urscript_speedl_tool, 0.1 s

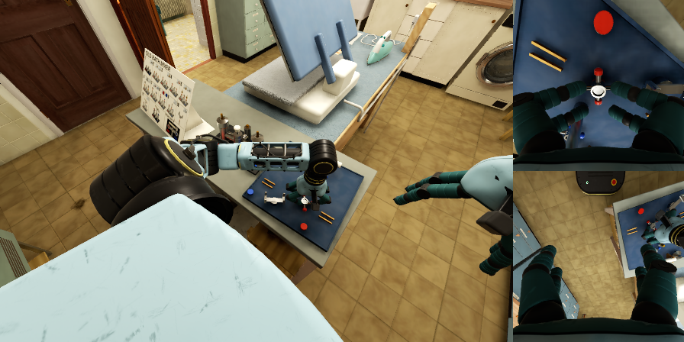R 300 301 121, 0 100 0, -59 0 81, 112, tips 19 -66 131, 19 66 131, -19 66 131, -19 -66 131. L 161 593 315, 0 100 0, -100 0 9, 27, tips 19 21 109, 19 -22 109, -19 -21 109, -19 21 109. Base. Head 54 53. Camera 633, 0 80 59, 100 0 0

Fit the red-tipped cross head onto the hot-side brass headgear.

speedl(in_tool([0.000, 0.000, 0.000, 0.00, 0.00, 0.00]), a=5) # right
rq_move(0) # right
set_thumb([0.000, 0.000, 0.000]) # right
set_index([0.000, 0.000, 0.000]) # right
set_middle([0.000, 0.000, 0.000]) # right
set_ring([0.000, 0.000, 0.000]) # right
speedl(in_tool([0.000, 0.000, 0.000, 0.00, 0.00, 0.00]), a=5) # left
rq_move(194) # left
set_thumb([0.000, 0.000, 0.000]) # left
set_index([0.000, 0.000, 0.000]) # left
set_middle([0.000, 0.000, 0.000]) # left
set_ring([0.000, 0.000, 0.000]) # left
set_base([0.000, 0.000, 0.00])
set_head([0.00, 0.00])
